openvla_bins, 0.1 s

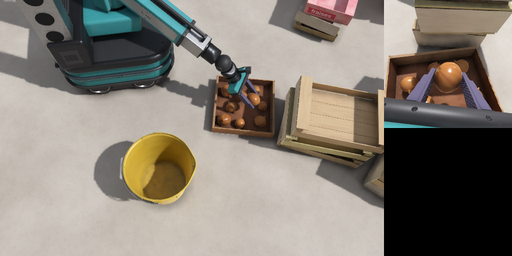R 294 -132 1522, 60 55 58, -41 84 -37, 60. Camera 1452, 0 -40 -91

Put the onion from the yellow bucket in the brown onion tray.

128 131 135 128 128 128 109
